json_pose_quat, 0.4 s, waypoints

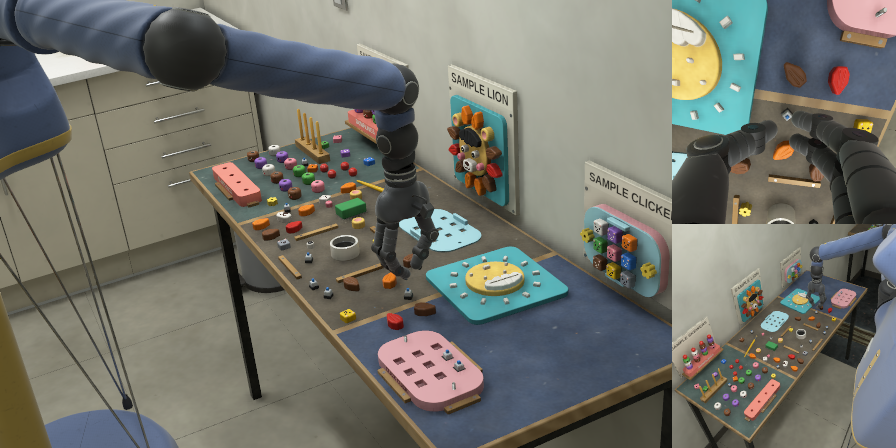R 457 -844 879, 0 0 -100, -97 24 0, 15, tips 0 -19 177, 15 18 178, -15 18 178. Base. Camera -621 -1880 1735, 59 67 -45, 71 -70 -11
{"arm": {"position": [0.457, -0.844, 0.879], "rotation": [0.000, 0.616, -0.788, -0.001], "gripper": 0.015, "thumb": [0.000, -0.019, 0.177], "index": [0.015, 0.018, 0.178], "middle": [-0.015, 0.018, 0.178]}, "base": [0.000, 0.000, 0.000]}

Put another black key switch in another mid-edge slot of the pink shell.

{"arm": {"position": [0.457, -0.844, 0.824], "rotation": [0.001, 0.591, -0.807, -0.003], "gripper": 0.018, "thumb": [0.000, -0.021, 0.176], "index": [0.015, 0.020, 0.178], "middle": [-0.015, 0.019, 0.178]}}
